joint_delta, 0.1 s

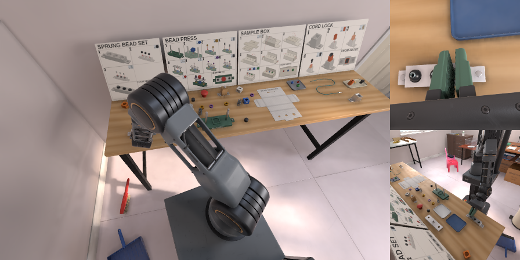R joints -32 43 114 -127 38 -23, 558 198 49, 81 -7 -58, -9 -100 0, 6. Torso joints 485. Camera 8 141 703, 54 -20 -81, -35 -94 0

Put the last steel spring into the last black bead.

R500500500500500500507
